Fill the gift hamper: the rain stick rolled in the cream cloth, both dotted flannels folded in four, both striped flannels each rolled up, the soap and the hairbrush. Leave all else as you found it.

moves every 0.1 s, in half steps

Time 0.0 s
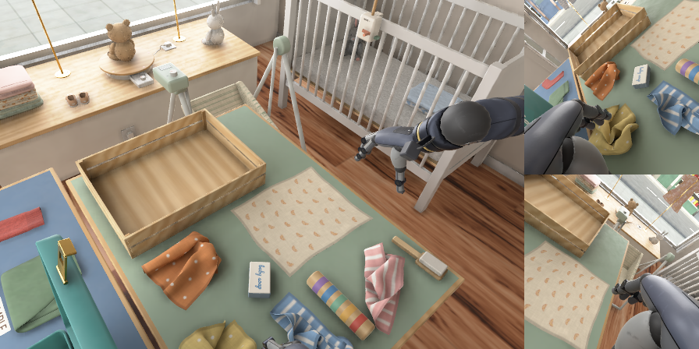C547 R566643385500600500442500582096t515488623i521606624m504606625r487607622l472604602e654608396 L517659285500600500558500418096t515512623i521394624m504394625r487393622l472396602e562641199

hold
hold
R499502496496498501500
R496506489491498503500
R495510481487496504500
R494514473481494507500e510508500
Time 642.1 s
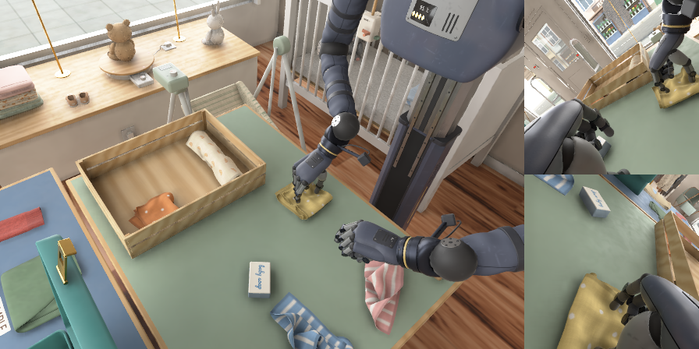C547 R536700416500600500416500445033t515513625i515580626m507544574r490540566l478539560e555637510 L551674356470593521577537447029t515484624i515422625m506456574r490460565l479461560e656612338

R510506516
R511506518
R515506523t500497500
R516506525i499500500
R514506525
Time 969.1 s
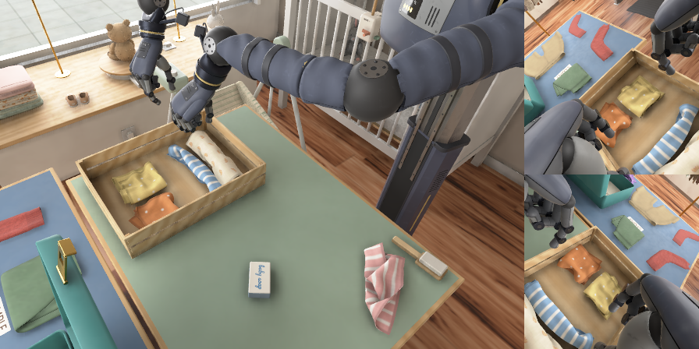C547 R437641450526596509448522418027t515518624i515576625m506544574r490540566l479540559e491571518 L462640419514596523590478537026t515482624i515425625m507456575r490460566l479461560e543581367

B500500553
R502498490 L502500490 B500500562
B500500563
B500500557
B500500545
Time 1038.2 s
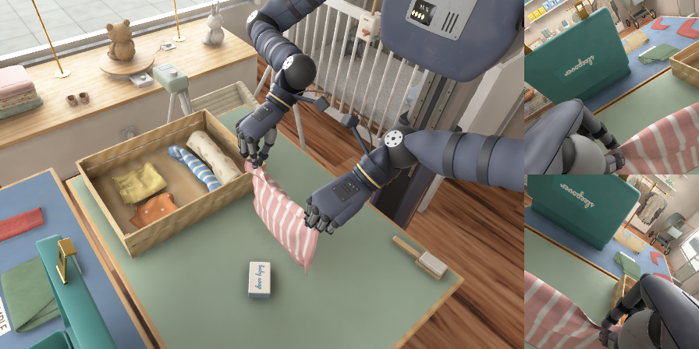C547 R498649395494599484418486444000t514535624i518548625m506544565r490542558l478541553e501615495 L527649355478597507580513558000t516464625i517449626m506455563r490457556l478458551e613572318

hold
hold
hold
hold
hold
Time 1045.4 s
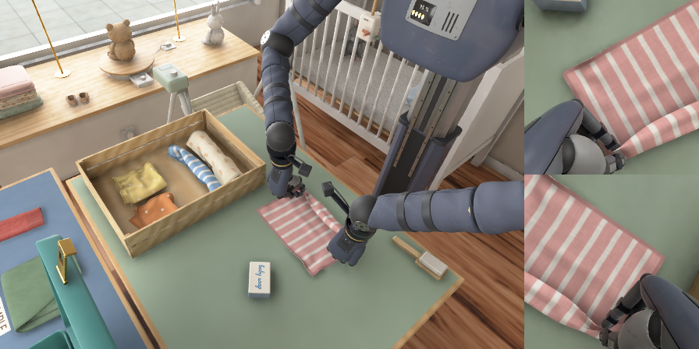C547 R530698417563571531441570460000t514535624i518548625m506544565r490542558l478541553e511625490 L558698377544571555558431543000t516464625i517449625m506455563r490457556l478458551e603593328

R496500497
L498500500
hold
R500498500
hold
Ri501493497m500500501
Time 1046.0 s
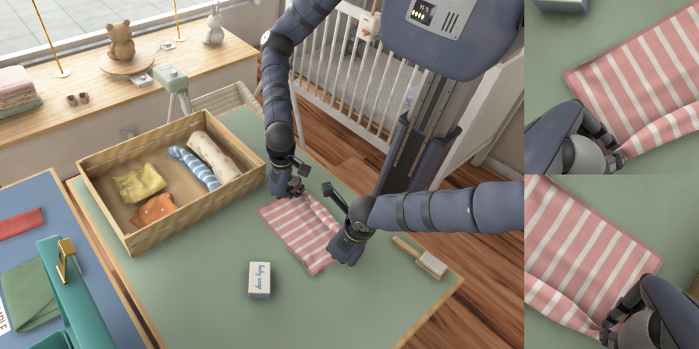C547 R529698416563571531441570460000t514535624i518548625m506544565r490542558l478541553e511625490 L558698377544571555558431543000t516464625i517449625m506455563r490457556l478458551e603593328

Rt502504499i500498499m500500503r500499501l501500501 L500498500t500489496i501509496m500500502r500501502l500501501
R500498500t501498500i498509501m500500506r500500503l501498503 L502496500t500499499i500496500m500500506r500502507l501502505
R502496500t501493501i498515501m500500506r500499505l501497504 Lt499506500i498484501m500503509r500502506
R502496500t501492500i498516500m500500506r500499503l500499505 L502496500t500508500i499486500m500501508l501501506
R502496502i499510500m500499504r500500502l500500504 Lt500508500i499489499m500501504r500500502l500501504
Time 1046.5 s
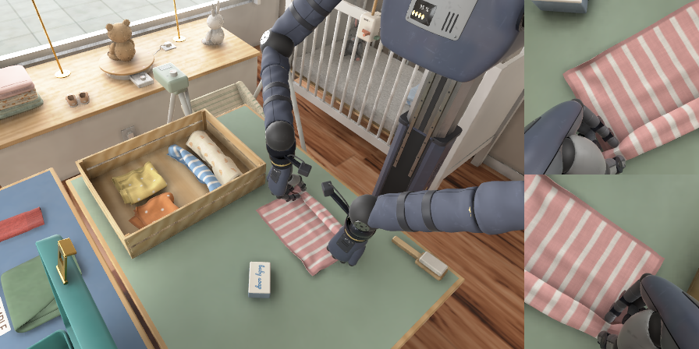C547 R529697416563571531441570460005t515532624i516559626m506544571r490541562l479539556e511625490 L558698377544571555558431543003t515467624i516440626m506457570r490459562l479460556e603593328

Rt500498500m500500502r500500502 L500496500t500503500i499497499m500500502r500500502
R500496500i500501500 L500496500m500500502r500500502
R500496500r500500502 L500496500r500500502
Rr500499501 Lr500500502
Rr500499501
R502500500r500499501 Li500501500
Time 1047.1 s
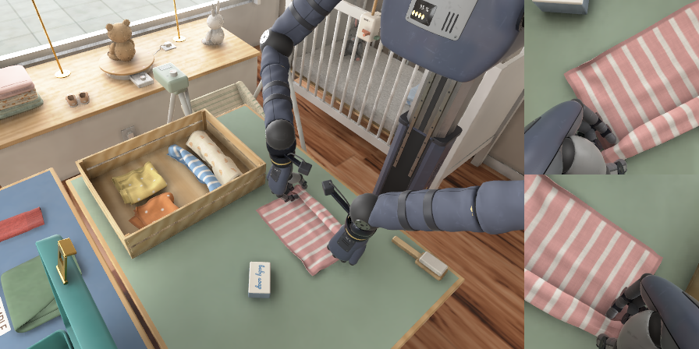C547 R529696416563571531441570460012t515528624i515565625m506544574r490540566l479539559e511625490 L558697377544571555558431543011t515472624i515434625m506457574r490460566l479461559e603592328

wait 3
R498498500t500494500i500506500 L500498500t500506500i500494500
R496498497 L498498500
R495496495 L494496497
R493494495 L493492495
R489490494 L491488492
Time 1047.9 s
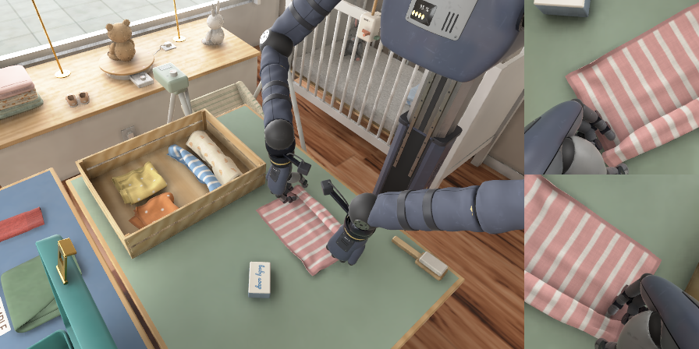C547 R529696416563571531441570460020t515523624i515571625m506544574r490540566l479539559e510625489 L558696377544571555558431543019t515477624i515429625m506457575r490460566l479461559e603592328

R487486492498500502500 L489484490
R487476492495500507500 L486478490497502506500
R487466492490500513500 L483470491492502513500
R485460491485498520500 L485464491486504522500
R485460491482498525500 L486462490483504528500
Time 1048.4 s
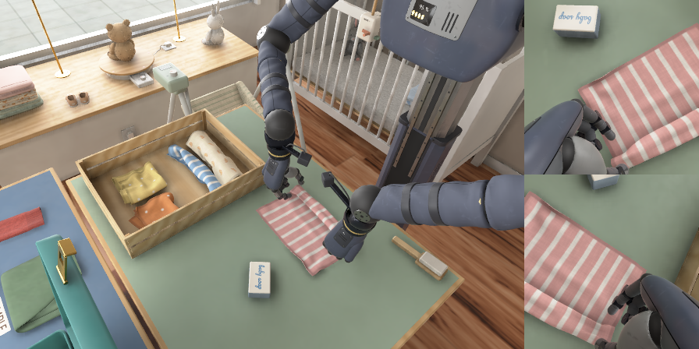C547 R524689413556579526435561455020t515522624i515571625m506544574r490540566l479539559e508623492 L553689374538578550565439546020t515477624i515429625m506457575r490460566l479461559e604587325

R485468491481500527500 L483468491483502530500e521482485
R484476489479500527500 L480476489483502528500
R482486487482500525500 L480488489484502526500
R480496487484500524500 L476496486486500524500
R478500484484500524500 L476502486486500524500
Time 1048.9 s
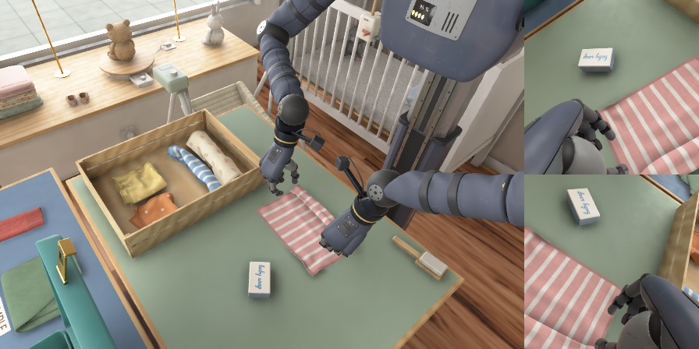C547 R519684409535593511423535446020t515522624i515571625m506544574r490540566l479539559e508622497 L547685370518591536578464552020t515477624i515429625m506457575r490460566l479461559e610587323

R478502484484500524500 L474502484486500526500
R476504484484500524500 L476504484486498526500
R475506482484500524500 L474506484484498524500e513526508
R477508482484500522500 L474508484484500522500
R478510484487500520500 L474510486487500520500
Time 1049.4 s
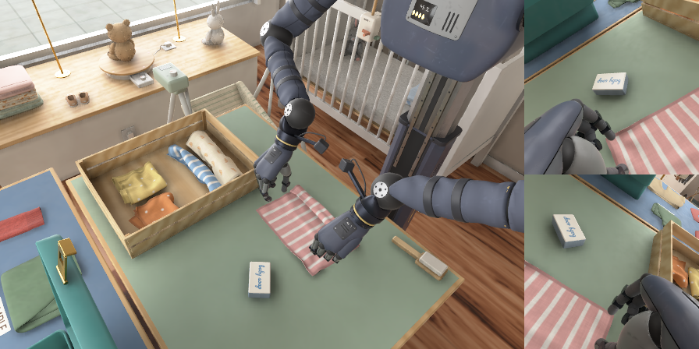C547 R512685404515599497419510443020t515522624i515571625m506544574r490540566l479539559e511623499 L540686365498597523583489555020t515477624i515429625m506457575r490460566l479461559e614593324

R480510489490500514500 L480510487491500517500
R487508492492500511500e500500500 L485508491494500511500
R493504495e498500500 L493504495495500507500
hold
hold
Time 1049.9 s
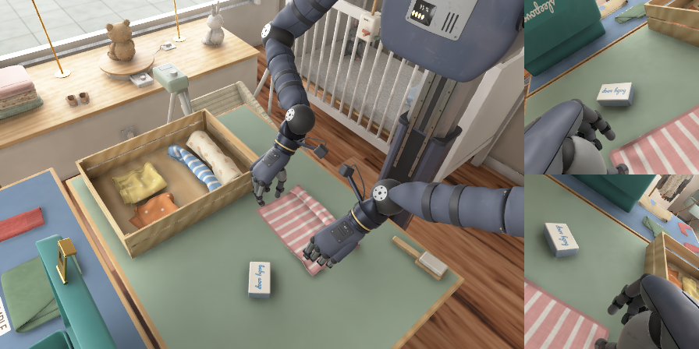C547 R508687402506599492418500442020t515522624i515571625m506544574r490540566l479539559e512624499 L536688363489598517583500556020t515477624i515429625m506457575r490460566l479461559e616597326

hold
R500504500 L500504500
R498510500 L498510498
R496518499 L494516497
R494522497 L493520495
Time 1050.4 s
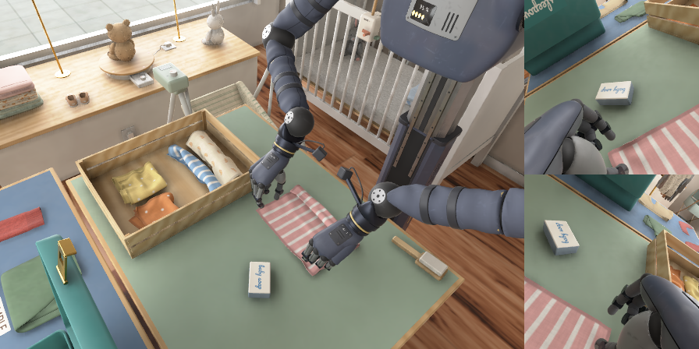C547 R508690402506599492418500442020t515522624i515571625m506544574r490540566l479539559e512624499 L535690362488598517583500556020t515477624i515429625m506457575r490460566l479461559e616598327

R494524497 L493522495
R496524497 L495522495
R498520498 L495518495
R498514500 L497514495
R498506500 Le492498501
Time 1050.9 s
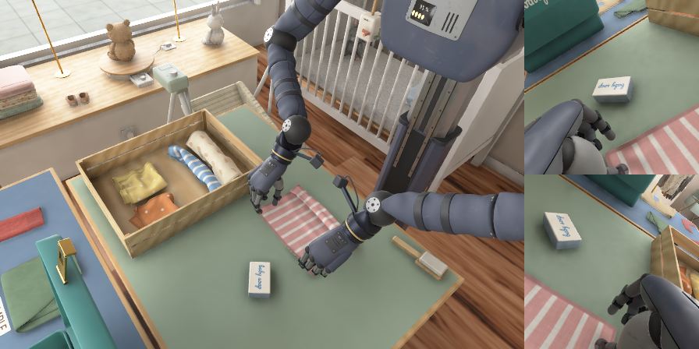C547 R507695401506599492418500442020t515522624i515571625m506544574r490540566l479539559e514626497 L534695361489598518583500556020t515477624i515429625m506457575r490460566l479461559e615601329

hold
hold
hold
R500502500 L502502500
R500506500 L500506500
R500510500 L500510500
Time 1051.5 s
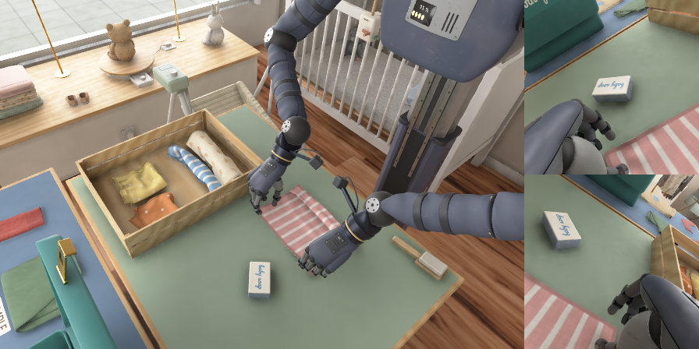C547 R507695401506599492418500442020t515522624i515571625m506544574r490540566l479539559e514626497 L534696361488598517583500556020t515477624i515429625m506457575r490460566l479461559e614601329

R500512500 L500514502
R500514500 L500514500
R500514500 L500512500
R500510500 L500510500
R502506500 L500508500
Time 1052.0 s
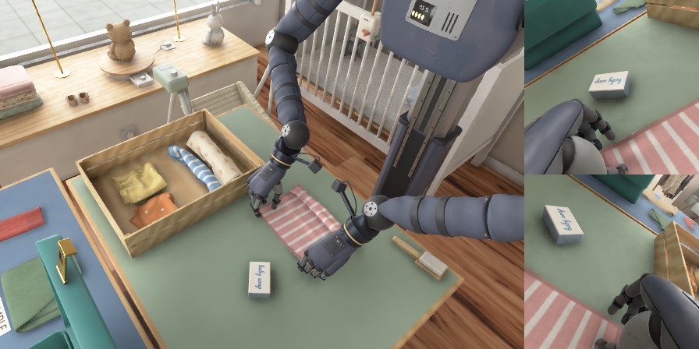C547 R507699401506599492418500442020t515522624i515571625m506544574r490540566l479539559e515627497 L534699361489598517583500556020t515477624i515429625m506457575r490460566l479461559e613603330

R500504500 L500504500
R500502500
hold
hold
R500502500 L500502502
R500504500 L500506502
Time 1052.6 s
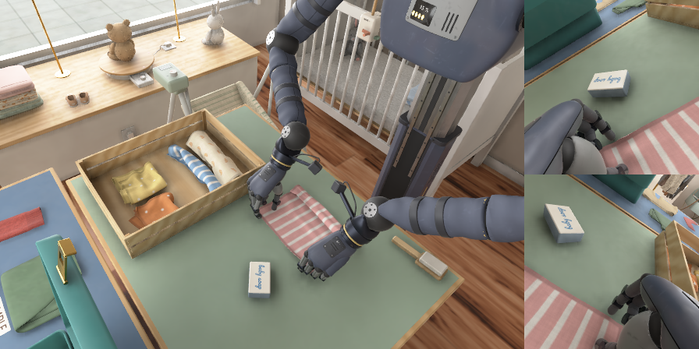C547 R507699401506599492418500442020t515522624i515571625m506544574r490540566l479539559e515627496 L534700361488598517583500556020t515477624i515429625m506457575r490460566l479461559e613604331

R500506500 L500508502
L500508502
R500504500 L500510502
R500506500
R500506498
R500508500 L500510500500498500500t502500500
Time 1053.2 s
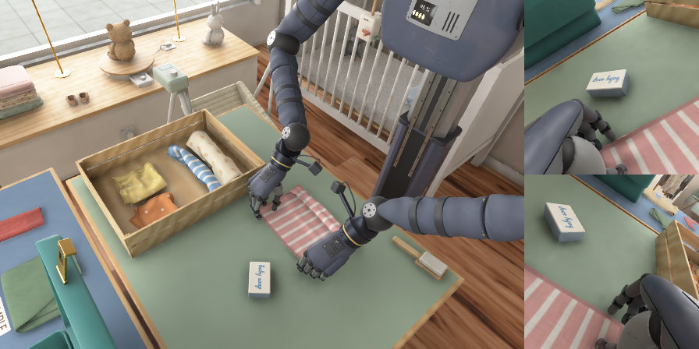C547 R507700401506599491418500442020t514523624i515571625m506544574r490540566l479539559e516627496 L534700362489598518583500556020t514477624i515429625m506457575r490460566l479461559e613604331

hold
R500510500t501500500 L500508500
hold
Ri499500500 Lt501496500i500505500m500500499r500500499
Lt501491499i501509499m500500497r500500497l501499498
Rt501505500i500496500m500500499r500500499 L500508498t502488498i502512498
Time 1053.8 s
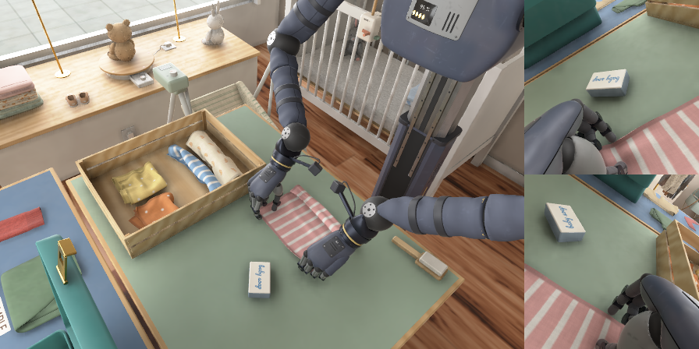C547 R507700401507599491418500442020t514522624i515571625m506544574r490540566l479539559e516628496 L534700362489598518583499556012t515473624i516434625m506457573r490460564l479461558e613604331

Rt502509499i501491499m500500497r500500497l500500498 Lt500495499i500504499m500500497r500500497l501499497
Rt502512498i501489498l501500497 Lt500499500m500500497r500500497
R500508502t501511498i501490498m500500497r500500497 L498508498t500497500i500502500m500500497l500500498
Rt501508498i501494498m500500497r500500497l501501497 Lt500494499i501506499m500500497r500500497l500500498
R498508500t500505499i500496499m500500497r500500497 Lt500493499m500500497l500500498
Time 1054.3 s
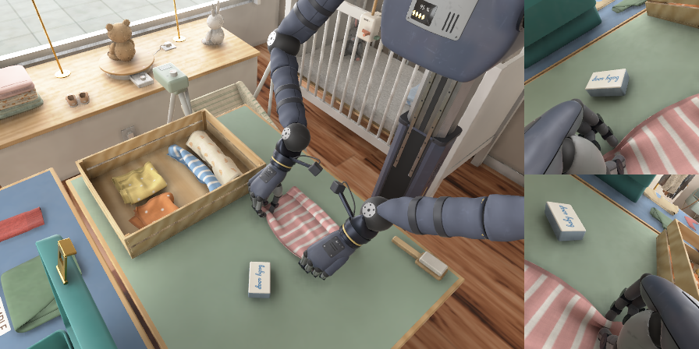C547 R507701401507599492418500442002t516534622i516559623m507544570r491540562l479539556e516628496 L534700362488598518583499556004t516467623i516440624m507457568r490460560l479460555e613605331

Rt500504500i500497500m500500497r500500497l500500498 Lt500494499i500505499m500500497r500499497l500499498
R498508500i500497500m500500497r500500497l500500498 Lt500495499m500500497l500499498
Rt500504499i500496499m500500497l500500498 L500508498i500503499r500499498l500499498
R498510500500500500500t500504499i501496499m500500497r499501498l500501498 L498510498t499497500m500499498
Rt500504499m500500497 Li500503500r499499499l500499499
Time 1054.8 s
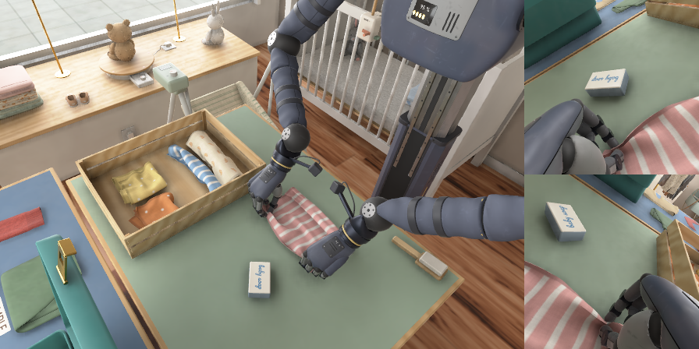C547 R507701400506599491418500442000t516538621i517555623m507544565r490540558l479540552e516628496 L533701362488598518583500556000t517461622i516444623m507456564r490459557l478459552e613605332

Rm500501498l500501499 Lr499499499
Ri500498500r500501499l500501499 Lt499497499m500499499
R500510500t499503500 Lt500496500i501504499r500499499
R500512500i500497499r500501499 Lt500495499
Rt499504500i500497499r500502499 Li501504499
Rt500504499 Li501505498
R498512502i501496499
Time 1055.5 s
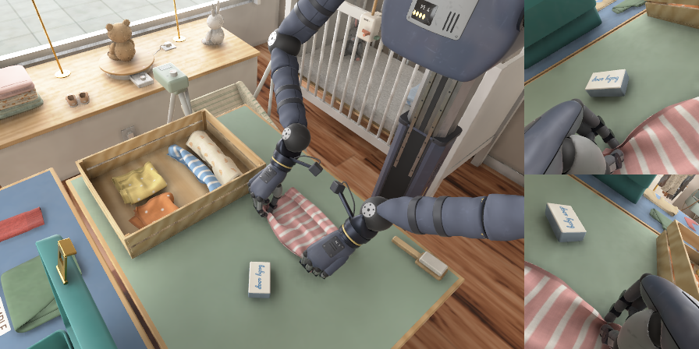C547 R507701400506599491418500442000t516539622i516555623m507545563r490542556l478542551e516628496 L534701362488598518583500556000t517461622i517445624m507455563r490457556l478458551e613605332

hold
hold
hold
L501510496
hold
Lt499495499
hold
hold
L501512496
hold
hold
L501510496
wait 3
L501512496
hold
hold
R498508502t500506499i501494498 L501508496t500494498i501508498
R500506502t500507498i501492497 L501504496t500492497i501509497
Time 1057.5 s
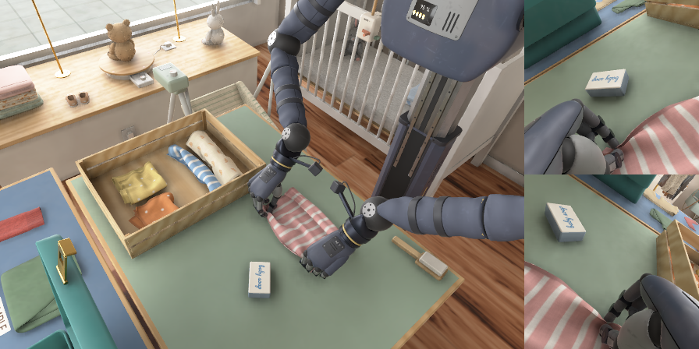C547 R507701401506599491418500442000t517540622i517555623m507545563r490543556l478542551e516628496 L534701362488598518583500556000t517460622i517445624m507455563r490457556l478458551e613605331

R500500502t500508498 L503500496i501510496
R501492504502500500500i501491497 L505492497t500491497
R503486505 L506484501498500500500t500493498i501508497
R507480505502500502500t500504499i501495499 L508480503t499498499i500503499
R509478508t499501500i500498500 L511480506t499499500i500502500
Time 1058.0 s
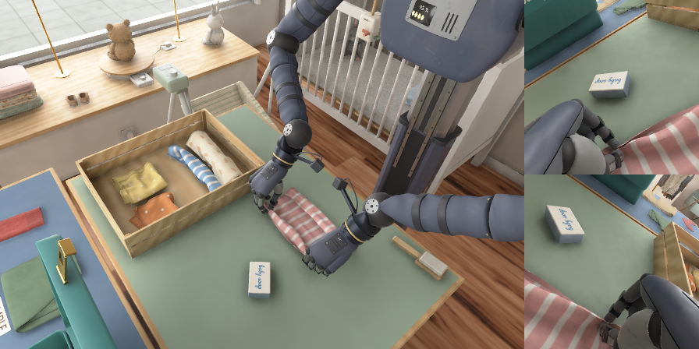C547 R508697402506600492418500442000t516540623i517555624m507545563r490543556l478542551e516627497 L535697362489598517583500556000t516460623i516445624m507455563r490457556l478458551e615604330

R513478508500500502500m500500501r500500501 L513478508498500502500m500500501r500500501
R515480509498500502500i500497499l500500501 L514480510l500501501
R516482511497500504500t500503499 L516482513499500504500t500497500i501503499m500500502
R514484510497500504500m500500501 L514486510499500504500r500500501e511494494
R513490508 L513490508t500497499
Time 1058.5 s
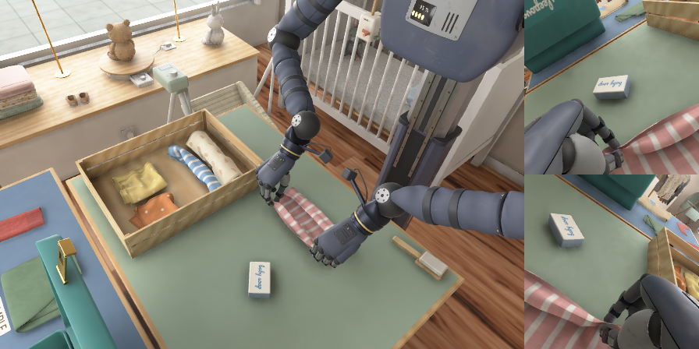C547 R512692404503599490418497442000t516539623i516555624m507545564r490543557l478542552e516627501 L539692365486598516583503556000t516460623i517444624m507455565r490457557l478459552e618602328

R506494503 L505494505t500497499i500504499l501500500
hold
R500500500r500499501
L500500500
L502498500t500496499
R506496503498500502500 L506494503498500502500
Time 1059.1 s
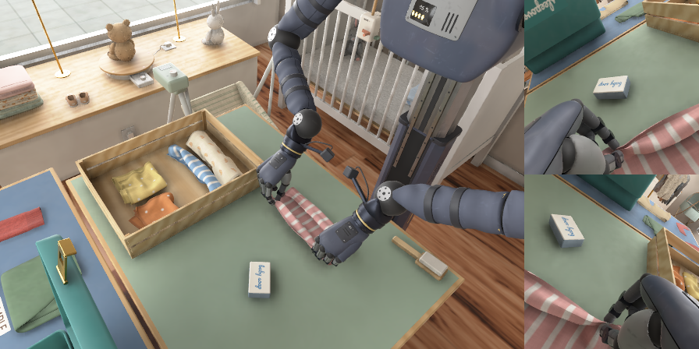C547 R512692404503599490418497442000t516539623i516555624m507545564r490542558l478542552e517627502 L539692365486598516583503556000t516461623i516445625m507455565r490457558l479459552e619602328

R511490508497500504500 L511490508497500504500
R518484513497500504500 L518486513497500504500i501504499
R524482516497500506500 L523482518495500505500
R527482519495500507500e509498520 L527482521495500507500
R531484521495500507500e511498522 L531484521495500507500i500505499
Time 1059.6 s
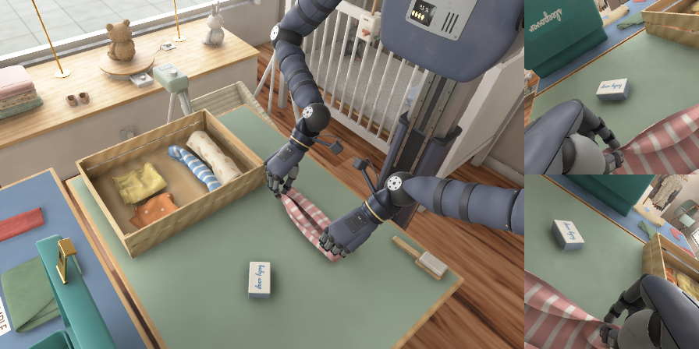C547 R517688408499599487419492443000t516539623i516555624m507545564r490542558l478542552e519627506 L544688369482598512583508556000t516461624i517445625m507455565r490457558l479459552e623603328

R531486521495500507500e515500523 L531486521495500507500
R531490519495500507500e517502521 L531492523495500507500
R531496521495500507500 L531498521495500507500t500494498i501505498
R531502523495500507500 L531502521495500507500
R531506521492500509500 L531504521494500509500e519516509
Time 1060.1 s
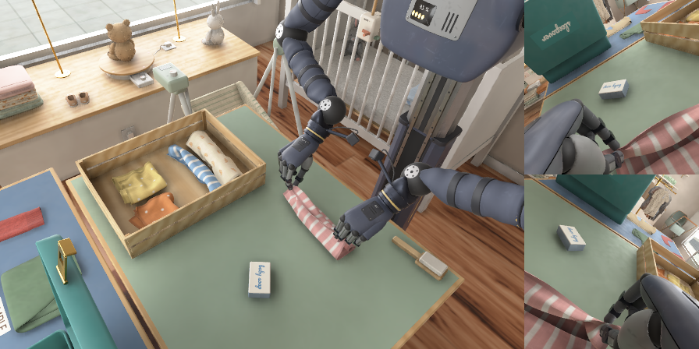C547 R525686413493598482419483443000t516539623i516555624m507545564r490542558l478542552e523627512 L552686374475597507582517555000t516461624i516445625m507455565r490457558l479459552e630606329

R533508522492500509500 L533508524494500509500e516516511
R531512521495500507500 L531510521495500507500
R527512519497500508500 L527512519495500507500
R524512516 L526512516
R522512514 L522512516
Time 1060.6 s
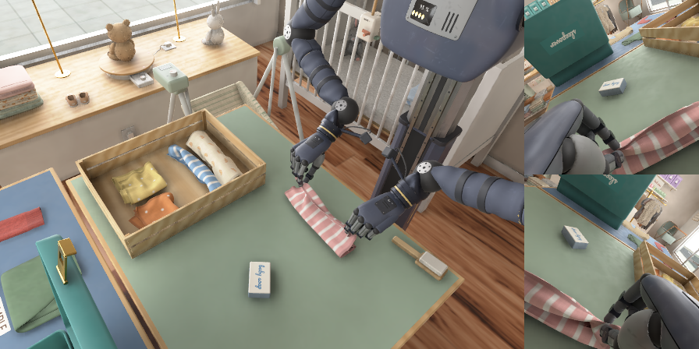C547 R532688418486596478421475444000t516539623i516555624m507545564r490542558l478542552e529628516 L559688379469595503580524554000t516461624i516445625m507455565r490457558l479459552e634611333

R520514513 L518512513
R518514513 L518516513
R516514511 L516516513
R514514510500500498500 L516516511502500498500
R511516508501500496500 L513514508503500496500
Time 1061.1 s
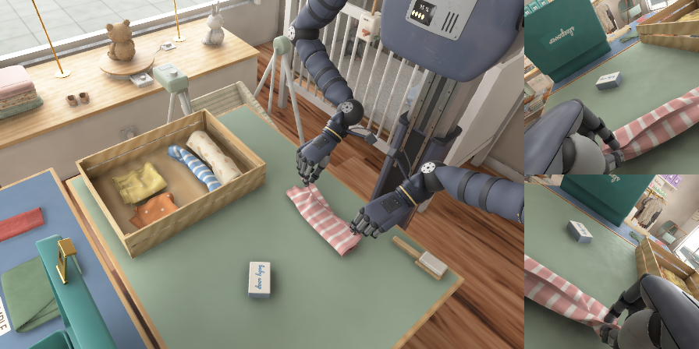C547 R537692422486597478421476444000t516539623i516555624m507545564r490542558l478542552e532628518 L564692383469595503580524555000t516461624i516445625m507455565r490457558l479459552e636613335

R509514506503500496500e498502498 L509514506e494502501
R506512503e497502495 L505512505
R502508502502500498500 L502508502502500498500
R502504502
L502502500500500498500
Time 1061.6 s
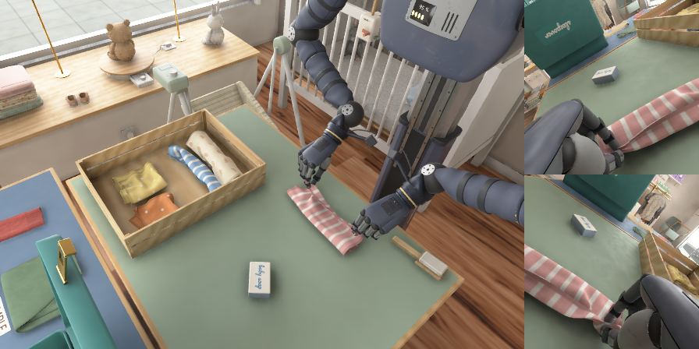C547 R538695423489597479420479444000t516539623i516555624m507545564r490542558l478542552e532629518 L565695384471596505581521555000t516461624i516445625m507455565r490457558l479459552e635614335

R500500500
L500500500
hold
hold
R502500500 L502500500
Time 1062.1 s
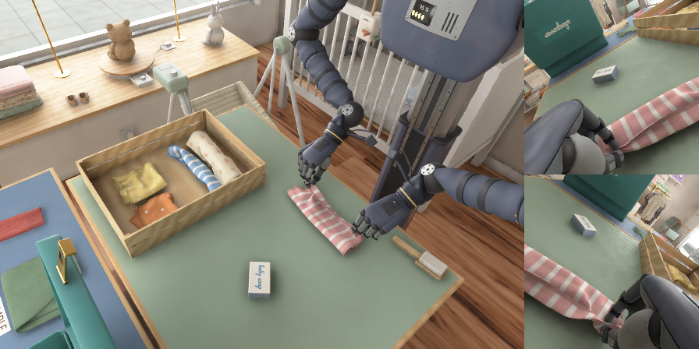C547 R538695423489597479420479444000t516539623i516555624m507545564r490542558l478542552e532629518 L565695384472596505581521555000t516461624i516445625m507455565r490457558l479459552e635614335

R506502503 L506502503
R509502506500500498500 L509504506
R509504508 L513506508
R511504510500500498500 L514506510502500498500
R513506510501500496500 L514506510503500496500
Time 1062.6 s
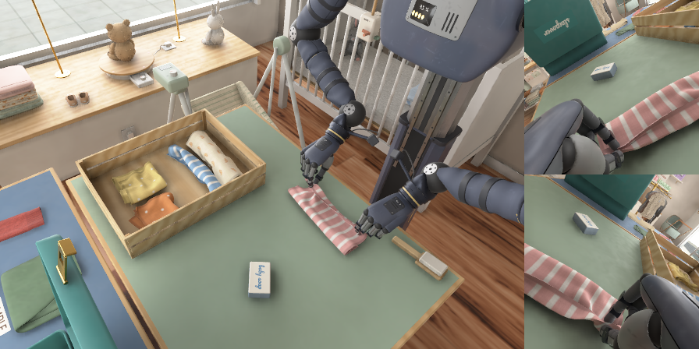C547 R540696424490597480420480444000t516539623i516555624m507545564r490542558l478542552e533629518 L568696386472596505581520555000t516461624i516445625m507455565r490457558l479459552e637615336

R513506508503500496500 L515506509
R511506508503500496500 L515506509503500496500
R513506508503500494500 L514506510503500494500
R513506510505500495500 L513506510503500494500
R511504508505500495500 L513506510505500495500
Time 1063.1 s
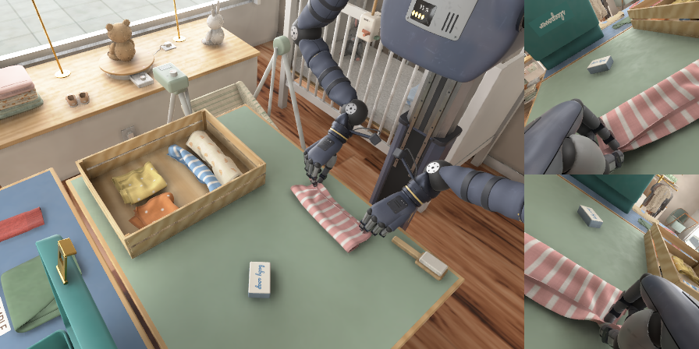C547 R544697427494598483419485443000t516539623i516555624m507545564r490542558l478542552e534628519 L572698388476597508582515555000t516461624i516445625m507455565r490457558l479459552e638615337

R509504508503500494500 L511504508505500495500
R507504505503500494500 L509502506503500494500
R505504505503500494500 L506502503503500496500
L504502503
hold
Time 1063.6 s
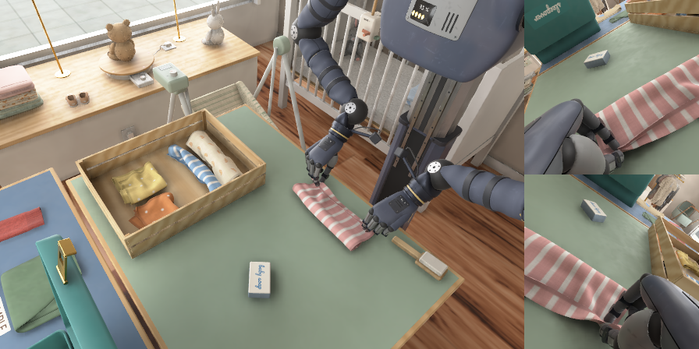C547 R546698428498599485419490443000t516539623i516555624m507545564r490542558l478542552e534628520 L574698390479597511582511556000t516461624i516445625m507455565r490457558l479459552e639615337

L500500500
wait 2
R502500500t500501500i500498500m500499501l501499501 L502500500t500496499i501504499m500501501l500500501
Rt500496501i500503501m500498503r500499502l501498503 Lt500502500i500498500m500500502r500502503l501501503e492498497
R504500503t499491501i499508501m500497506r500498507l501498505 L504500503t500508500i499492500m500501507r500501503l500501503
R504498503t500490501i499510501m499500507l500500504 L502498502t499510500i498490500m500501504r500502507l500502505
R504498503t500493501l500500503 L503498505m499500503l500501504
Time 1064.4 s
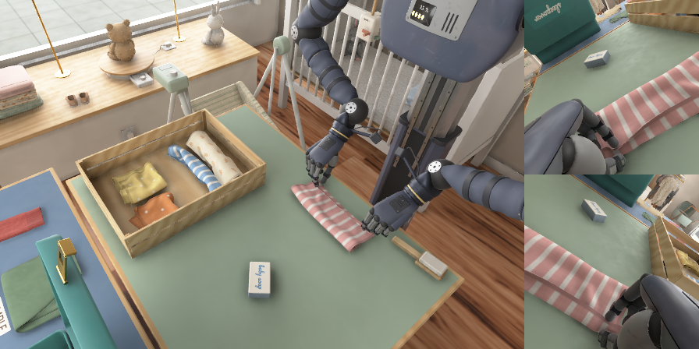C547 R546698428498599485419490443005t515532624i516562625m507542570r490540564l479540557e534628520 L575698390479597511582511556005t515467624i516439625m507456570r490459562l478460556e638615337

R504498503m500501504r500500502l500500502 L504500503m499500502r500501504l501501504
Lr500500502
Rl500500501 L502500500m500500502
Lm500500502
hold
Rt500497500i500503500 L500500500500500498500t500505500i500495500
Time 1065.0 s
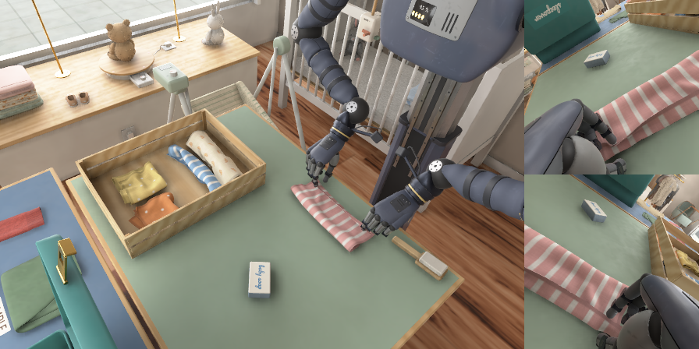C547 R546698429498599485419490443011t515528625i515566626m507543574r490540566l478540559e535628520 L575698390480597511582511556011t515471624i515435625m506456574r490460566l479461560e638615337

R502496500502500498500t500488500i500511500 L502496500503500496500t500514500i500487500m500500501
R504492503505500497500t500483500i500516500 L502490502505500495500t500516500i500484500
R502486502507500493500 L502484502506500491500
R502482500508500491500 L500480502506500489500
R500480500508500491500e485494495 L498480500506500491500
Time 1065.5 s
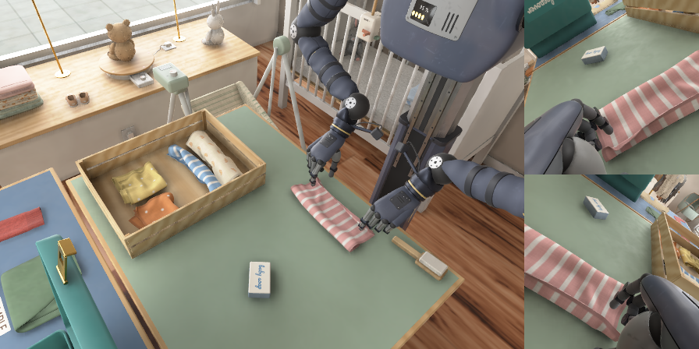C547 R547695429503599490418497442036t515512625i515582626m507543574r490540566l478540559e534628520 L576695391487598515583503556035t515488624i515418625m506456574r490460566l479461560e638613335

R500480500505500493500e484494497 L498480500505500493500
R495482495 L494482499
R489486492498500500500 L487484496500500500500
R482486485494500501500 L476486488499498504500
R473486477492500501500 L466488482497498506500
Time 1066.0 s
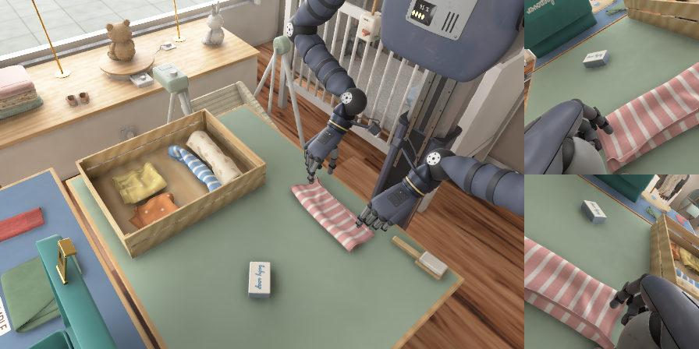C547 R545690427505599489418498442036t515511625i515582626m507543574r490540566l478540559e531627520 L572691389487598516582501557036t515488624i515418625m506456574r490460566l479461560e637610333

R468488474492500501500 L463490480497496506500e481494495
R468492474494500501500 L461492479497496504500
R473498477496502501500 L464496482
R477500480 L470500485
R481504483 L476504486
